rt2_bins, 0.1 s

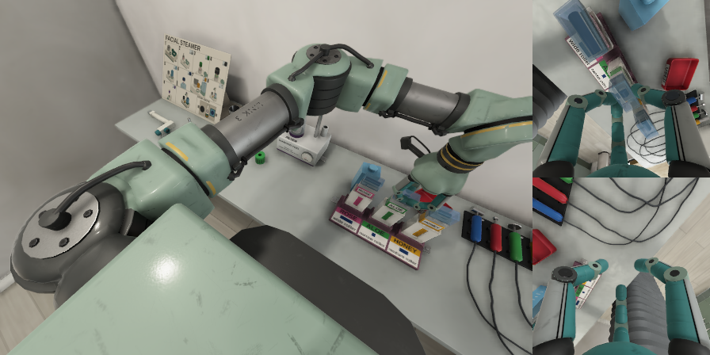R 422 -400 200, 1 0 -100, -100 -4 -1, 44, tips 0 -30 147, 26 15 147, -26 15 147. L 495 -110 176, 8 0 -100, 100 2 8, 17, tips 0 24 146, 6 -11 141, -6 -11 141. Base. Camera 85 39 602, 48 34 -81, 58 -82 0

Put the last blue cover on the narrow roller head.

0 128 128 128 128 128 128 176 128 128 128 128 128 128 128 128 128 128 128 128 128 128 128 250 128 128 128 128 128 128 128 128 128 128 128 128
